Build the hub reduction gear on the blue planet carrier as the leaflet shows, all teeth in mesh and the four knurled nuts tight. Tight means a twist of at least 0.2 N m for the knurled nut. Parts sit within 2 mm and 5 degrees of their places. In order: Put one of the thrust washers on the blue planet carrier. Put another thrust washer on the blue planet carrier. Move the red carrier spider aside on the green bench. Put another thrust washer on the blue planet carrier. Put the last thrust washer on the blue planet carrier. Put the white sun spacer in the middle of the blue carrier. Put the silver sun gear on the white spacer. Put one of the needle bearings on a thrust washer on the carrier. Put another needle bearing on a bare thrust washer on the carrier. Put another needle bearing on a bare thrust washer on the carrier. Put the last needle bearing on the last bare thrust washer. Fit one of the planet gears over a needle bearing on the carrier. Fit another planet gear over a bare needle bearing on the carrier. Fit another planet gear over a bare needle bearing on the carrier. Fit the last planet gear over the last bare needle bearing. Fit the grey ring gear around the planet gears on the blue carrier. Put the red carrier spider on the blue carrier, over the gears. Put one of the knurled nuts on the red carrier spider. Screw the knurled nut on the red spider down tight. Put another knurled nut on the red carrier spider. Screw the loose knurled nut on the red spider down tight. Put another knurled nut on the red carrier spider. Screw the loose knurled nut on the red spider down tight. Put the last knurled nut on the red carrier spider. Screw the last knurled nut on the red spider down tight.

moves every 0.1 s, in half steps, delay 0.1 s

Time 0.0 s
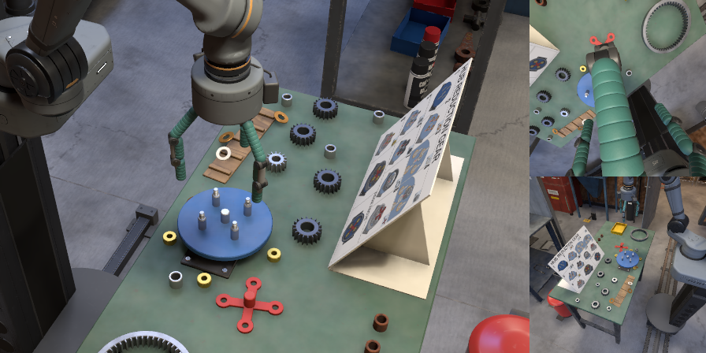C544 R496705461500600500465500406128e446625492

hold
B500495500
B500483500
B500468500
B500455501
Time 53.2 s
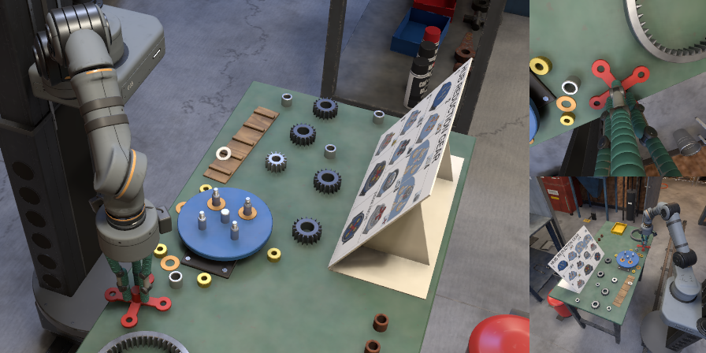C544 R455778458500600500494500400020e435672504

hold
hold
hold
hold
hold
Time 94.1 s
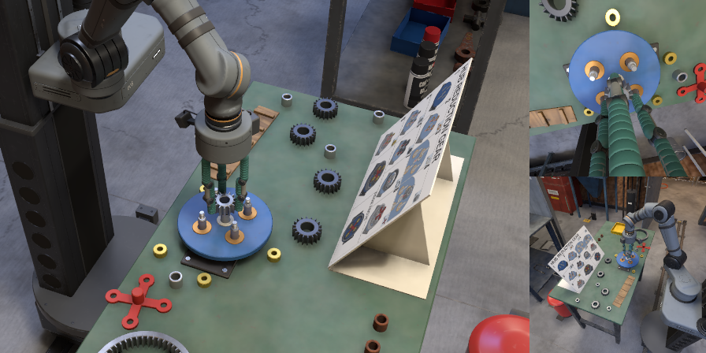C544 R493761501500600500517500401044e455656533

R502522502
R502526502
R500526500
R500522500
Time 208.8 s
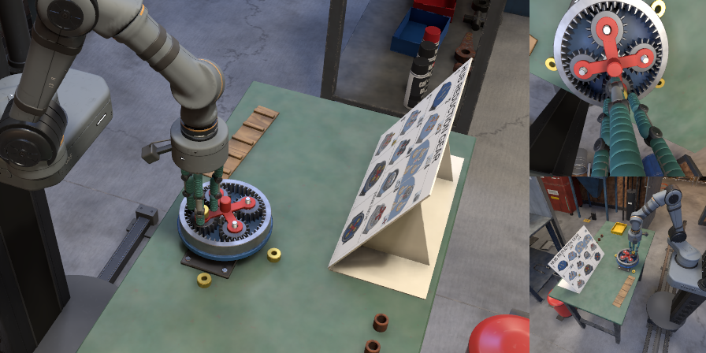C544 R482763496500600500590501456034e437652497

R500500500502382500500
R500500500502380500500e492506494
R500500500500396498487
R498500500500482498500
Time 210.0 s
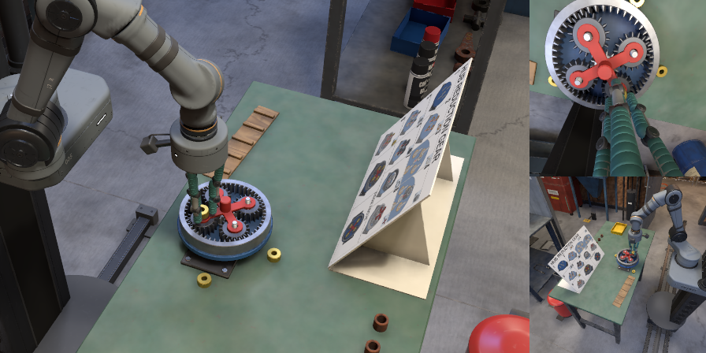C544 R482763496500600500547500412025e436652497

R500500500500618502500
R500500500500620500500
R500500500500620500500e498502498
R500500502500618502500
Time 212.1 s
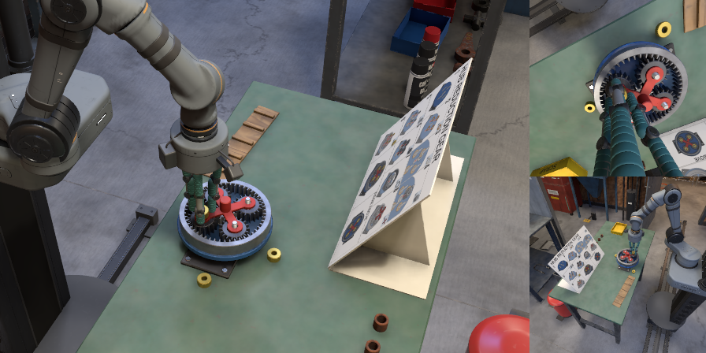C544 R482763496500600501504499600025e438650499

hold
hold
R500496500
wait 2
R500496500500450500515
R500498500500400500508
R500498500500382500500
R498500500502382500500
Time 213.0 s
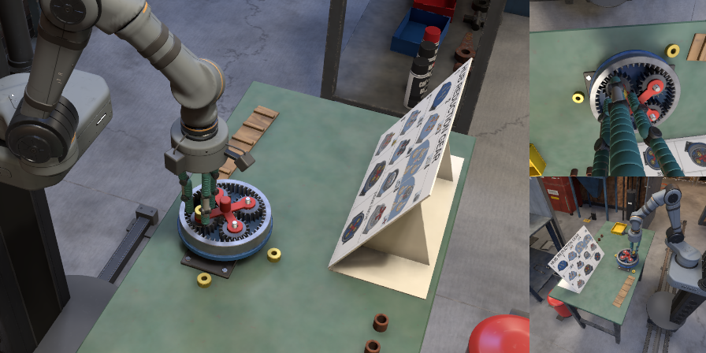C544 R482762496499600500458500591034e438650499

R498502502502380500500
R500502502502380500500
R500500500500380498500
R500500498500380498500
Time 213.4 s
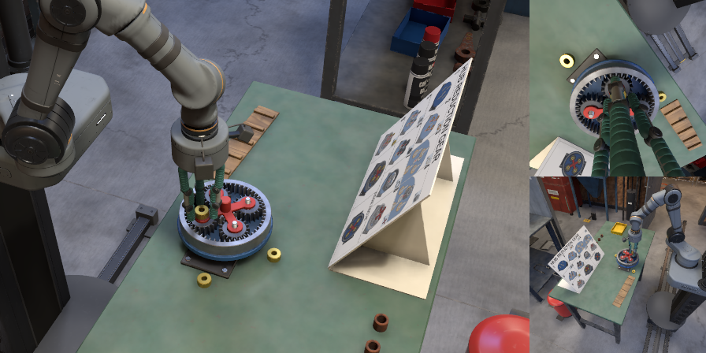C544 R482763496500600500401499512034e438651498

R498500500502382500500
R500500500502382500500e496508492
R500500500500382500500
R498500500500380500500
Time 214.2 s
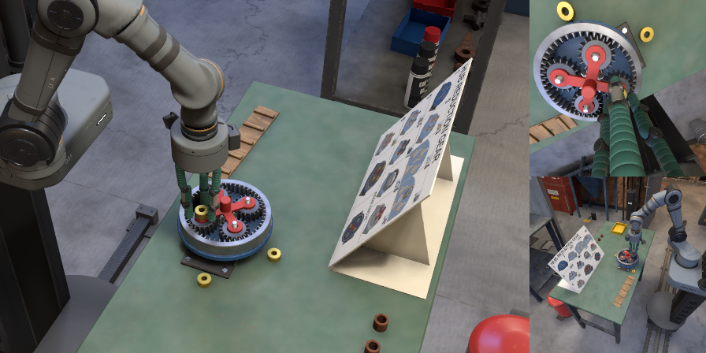C544 R482763496499600500498500400034e437652497

R500500500500380498500
R500500500500382500500
R500500500500380500500
R500500500500380500500
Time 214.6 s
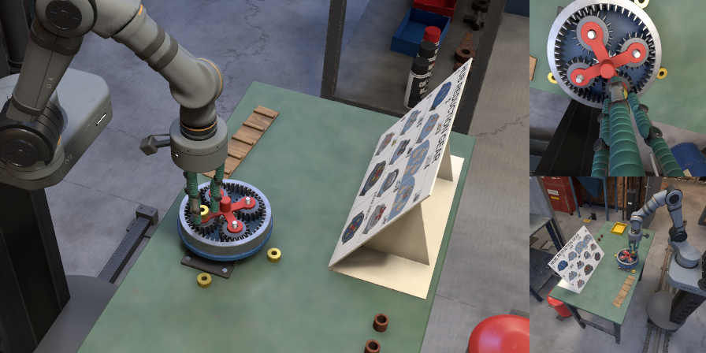C544 R482762496500600500584500446034e436652497

R500500500500380500500
R500500500500380500500
R500500500500382500500
R500500500500396500487
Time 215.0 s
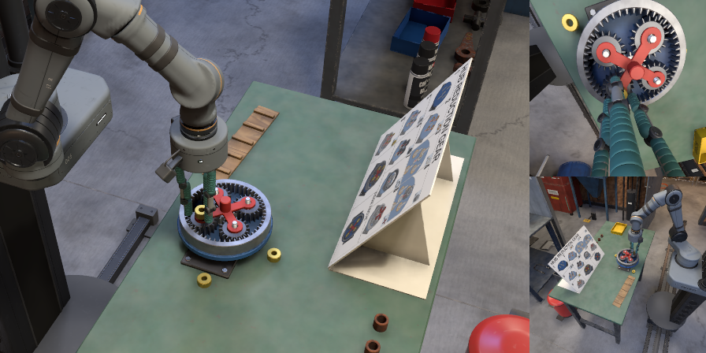C544 R482762496500600500598500522034e436652497

R500502498500480500500
R500502498500570500500
R500500500500614502500e498504498
R500500500500622502500
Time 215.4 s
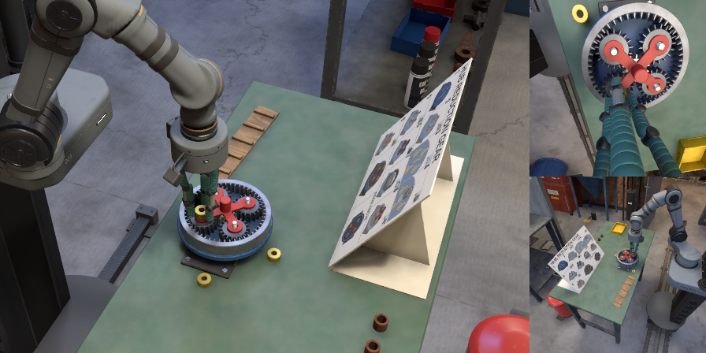C544 R482763496499600500600501505026e436652497

R500500500500620500500
R500500500500620500500
R500500500500620502500
R500500500500620502500
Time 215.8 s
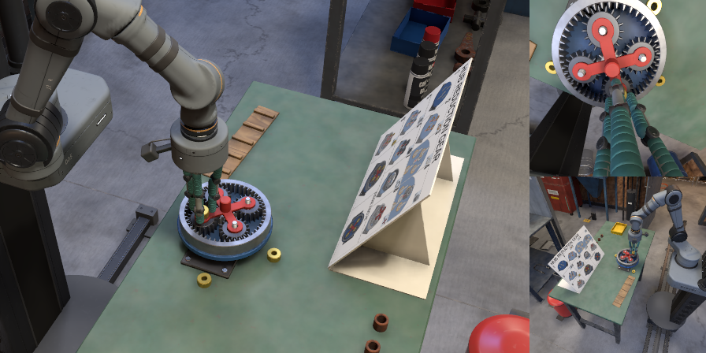C544 R482763496500600501574501433025e436652497

R500500500500620500500
R500498500498618500500
R500498500500620502500
R500500500500620502500
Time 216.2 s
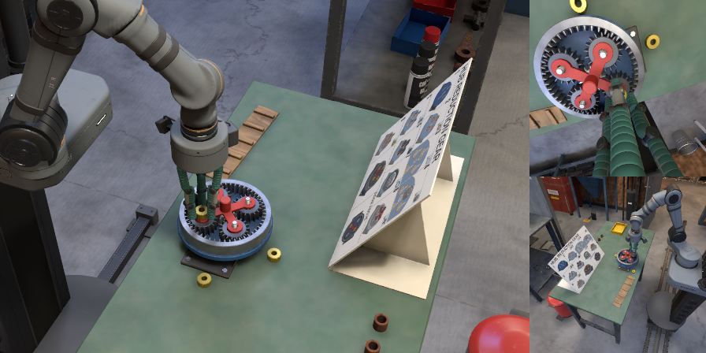C544 R482763496499600501482500402025e437652497

R500500500500620500500e498502498
R500500500498618500500
R500500500498618500500
R500500500500620500500
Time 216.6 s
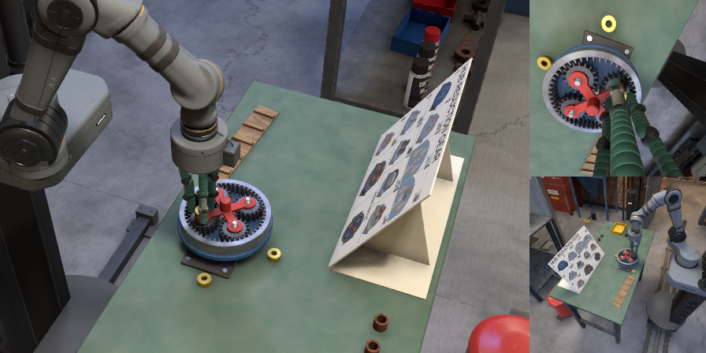C544 R482763496500600501418500443025e437652497

R500498500500620502500
R500498500500620502500
R500500500498620502500
R500500500498620500500
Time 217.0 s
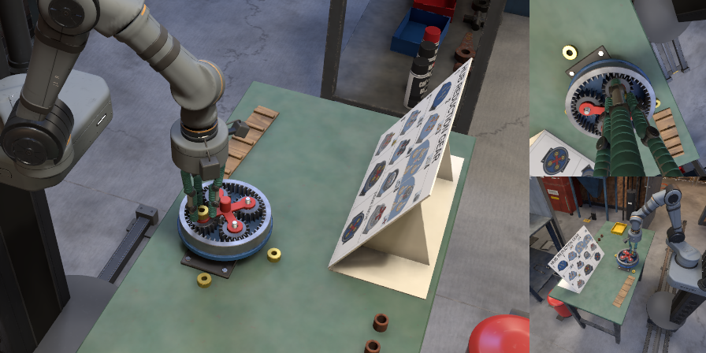C544 R482763496499600501408499539025e438651498

R500500500498620500500e500500500
R500500500500620502500
R500500500500618502500
R500500500500610502500
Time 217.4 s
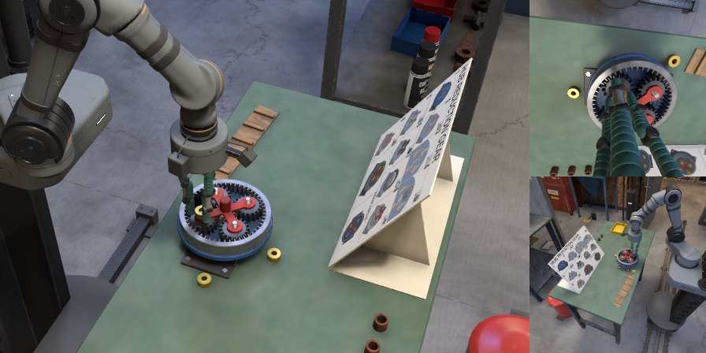C544 R482763496500600501463499593025e438651498

R500500500498570500500
R500500500500526500500
hold
hold
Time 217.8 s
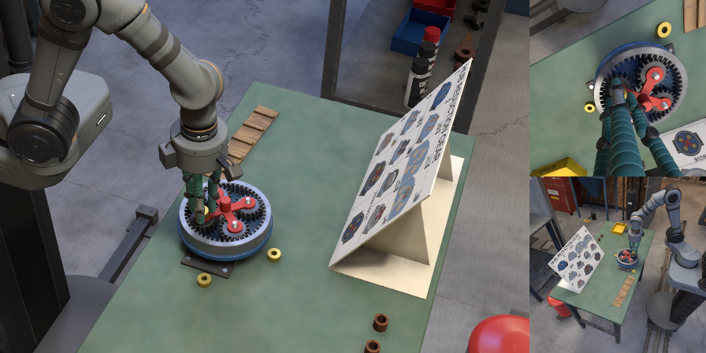C544 R482763496500600501505499600025e438650498

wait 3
R500502500
hold
hold
R500502500500450500515
R500502500500400500508
R500502500500382500500
R500500500500380500500
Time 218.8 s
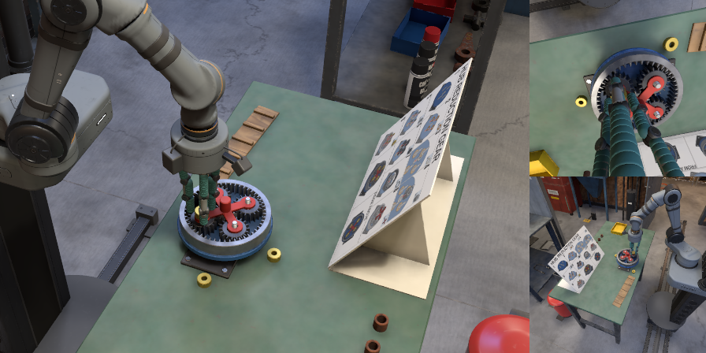C544 R482763496499600500458499591034e438651498

R500500500502380500500
R500500500502380500500
R498500500502380498500
R498498500502382498500
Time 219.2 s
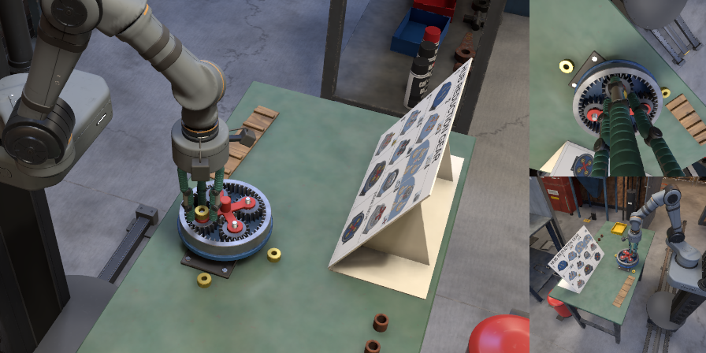C544 R482763496499600500406499534034e438651498

R500498500500382500500
R502500500500380500500
R500500500502380500500
R498500500502380500500
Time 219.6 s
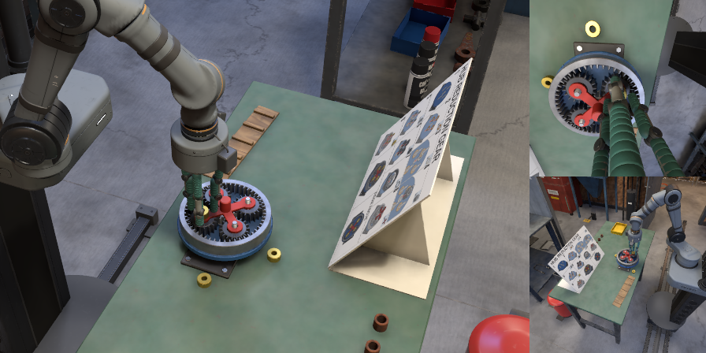C544 R482763496499600500421500438034e438651497

R500500500502382498500
R500500500500382498500
R500500500500380500500e494506496
R500500500500380500500
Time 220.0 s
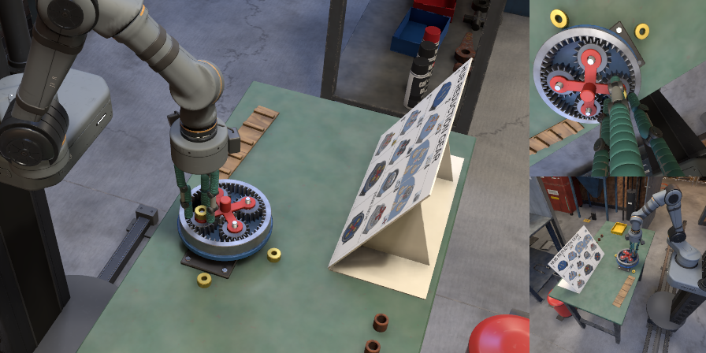C544 R482763496500600500488500401034e437651497

R500500500502380500500
R502500500502380500500
R502502500500382500500
R500500500500382500500
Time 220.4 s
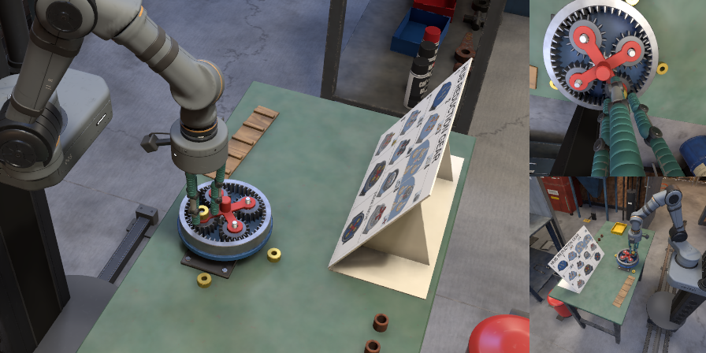C544 R482763496500600501570501429034e437652496

R498500500500380500500
R498500500500378500500
R500500500500380500500
R500500500502398500485
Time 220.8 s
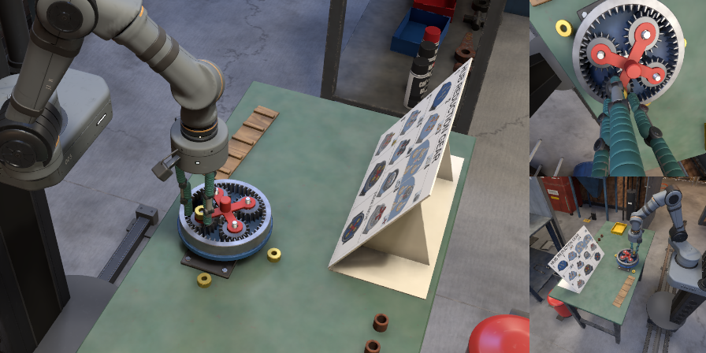C544 R482763496499600500599501511034e437652497

R500500498500480500500
R500500498500570500500
R502500500500612500500
R500500500500620500500
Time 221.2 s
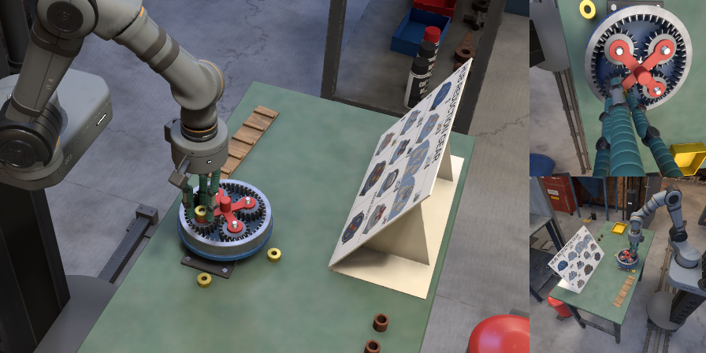C544 R482763496499600501596500527027e437652497

R500500500498620500500e498502500
R500500500498620502500
R500500500500620500500
R500500500500620500500
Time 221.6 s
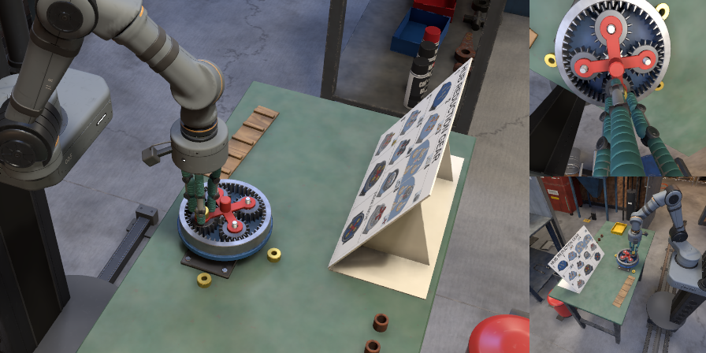C544 R482763496500600500581501442025e437652497

R500500500500620502504
R500500500500620502500
R500500500500620502500
R500500500500620502500
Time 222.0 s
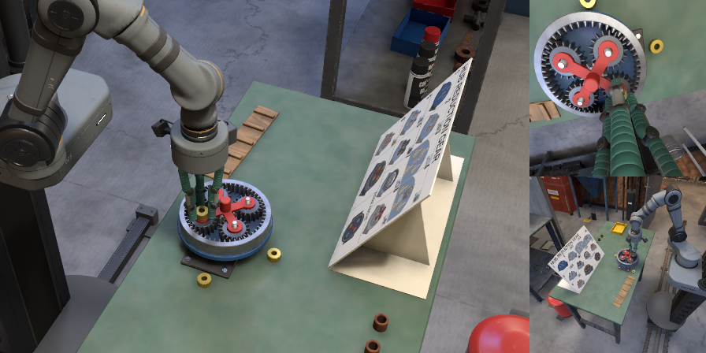C544 R482763496500600501505501400025e437652497

R500500500498620502500
R500500500498620502500e500502500
R500500500500620500500
R500500500500620500500
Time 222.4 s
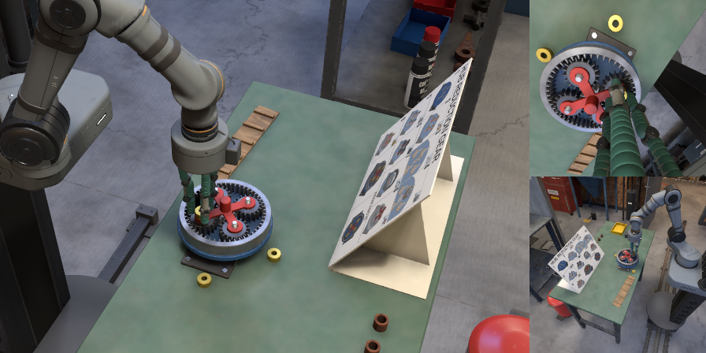C544 R482763496499600500418499443025e437652497

R500500500500620500500
R500500500500620500500
R500500500500618500500
R500500500500620502500
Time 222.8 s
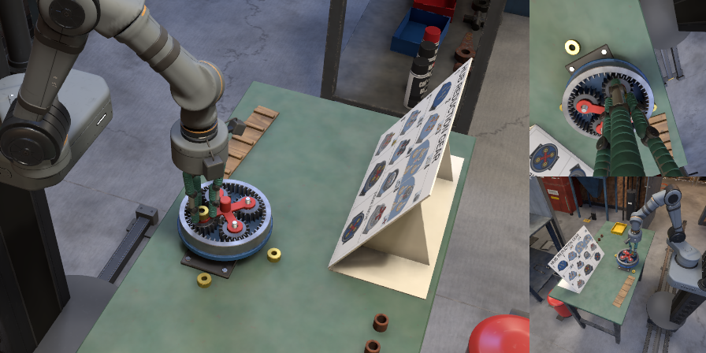C544 R482763496500600501402500518025e438651497

R500500500500620502500
R500500502498620502500
R500500502498620502500e500500500
R500500500500610502500
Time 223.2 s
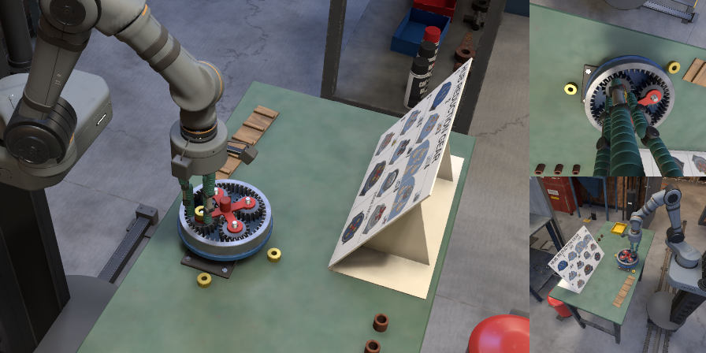C544 R482763496500600501453499588025e438650498

R500500500500570500500
hold
hold
hold
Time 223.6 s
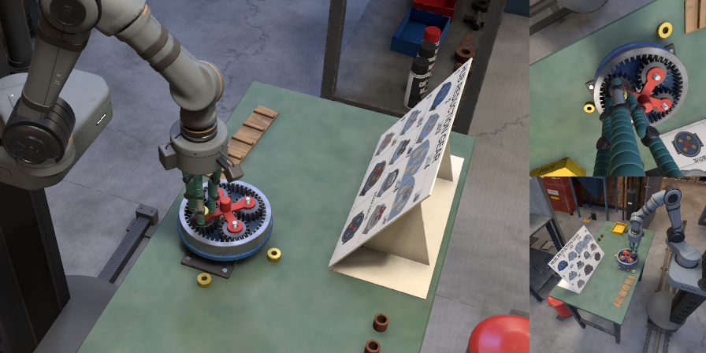C544 R482763496500600501504499600025e438651498

R500500500500502500515
R500500500500502500508
hold
hold
